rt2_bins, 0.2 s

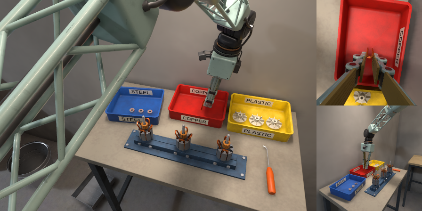R 888 -494 68, 4 13 -99, 95 -31 0, 17. Base. Camera 212 -343 701, 72 6 -69, 3 -100 -6

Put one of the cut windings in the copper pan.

0 128 129 128 128 128 128 207 128 128 128
